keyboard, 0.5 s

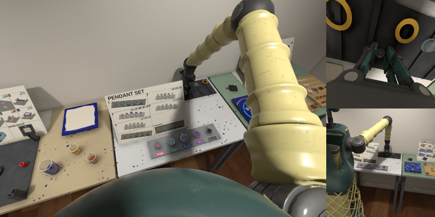R 170 787 802, 1 100 -1, 96 -1 29, 26. Base. Head -16 51. Camera 1640, 0 78 63, 100 0 0

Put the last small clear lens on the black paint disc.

> s1 x15
